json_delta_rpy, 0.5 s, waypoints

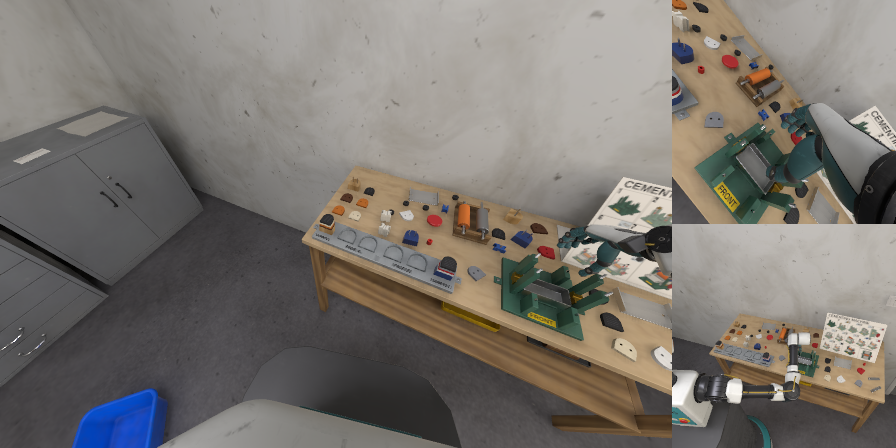R 488 -520 200, 0 2 -100, 99 12 0, 67, tips 15 6 125, 21 87 126, 4 88 125, -12 88 122, -27 90 109. Base. Camera 75 9 687, 64 13 -76, 19 -98 -1

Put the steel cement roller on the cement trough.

{"arm": {"position": {"x": 3.8, "y": 15.4, "z": 6.4}, "rotation": {"roll": -0.2, "pitch": 0.0, "yaw": 16.1}, "thumb": {"thumb_x": -0.1, "thumb_y": 0.3, "thumb_z": 0.0}, "index": {"index_x": 0.0, "index_y": -0.2, "index_z": 0.0}, "middle": {"middle_x": 0.0, "middle_y": -0.2, "middle_z": 0.0}, "ring": {"ring_x": 0.0, "ring_y": -0.2, "ring_z": 0.0}, "little": {"little_x": 0.1, "little_y": 0.1, "little_z": 0.2}}, "base": {"forward": 0.0, "left": 0.1, "turn_left": 0.0}}
